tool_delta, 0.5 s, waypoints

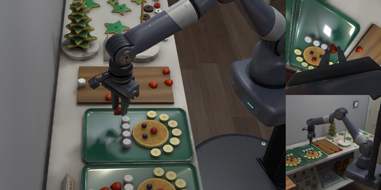R -17 1008 1036, 1 100 1, -73 0 68, 26. Base. Camera 1081, 4 68 74, 100 -5 0

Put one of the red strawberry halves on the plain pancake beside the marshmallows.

R560452520500500573499 B500500500
